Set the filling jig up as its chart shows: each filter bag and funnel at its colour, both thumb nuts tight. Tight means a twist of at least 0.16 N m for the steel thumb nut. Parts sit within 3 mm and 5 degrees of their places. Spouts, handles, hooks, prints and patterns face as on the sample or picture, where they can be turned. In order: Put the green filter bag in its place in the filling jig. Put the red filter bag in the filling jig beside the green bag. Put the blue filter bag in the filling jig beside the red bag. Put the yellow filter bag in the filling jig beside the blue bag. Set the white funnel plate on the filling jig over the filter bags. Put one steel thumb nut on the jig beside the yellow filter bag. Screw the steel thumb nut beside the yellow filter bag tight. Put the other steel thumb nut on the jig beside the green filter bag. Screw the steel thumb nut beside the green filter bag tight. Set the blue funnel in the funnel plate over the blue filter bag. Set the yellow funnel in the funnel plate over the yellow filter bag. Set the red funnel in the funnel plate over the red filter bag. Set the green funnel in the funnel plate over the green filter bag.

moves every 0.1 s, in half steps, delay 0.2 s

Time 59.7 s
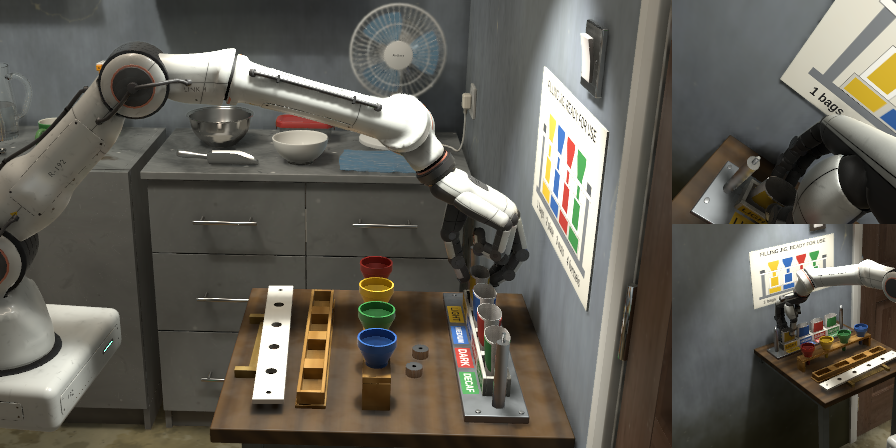C521 R560649591500600499600500495032t520540676i534592678m509593677r486558586l470557578e425565578

Rr500500503l500499502
Ri500505500r500500503l500500502
Rt500498500r500500503l500500502
Rm500501500r500500503l501500502
R498496500r500500503l501500502
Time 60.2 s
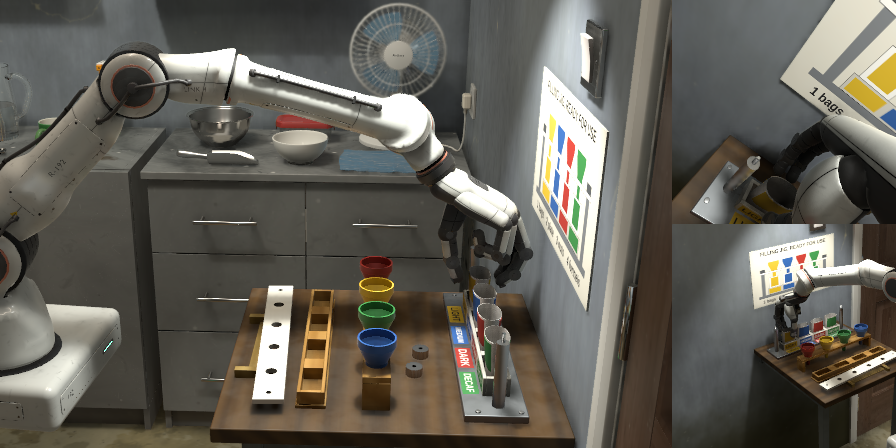C521 R560649591500600499600500495052t521530677i534604678m509603678r486558591l469556581e425565578

R498486500r500499502l501500502
R496470498l500500502
R480450493
R458442485
R427460478498498500500
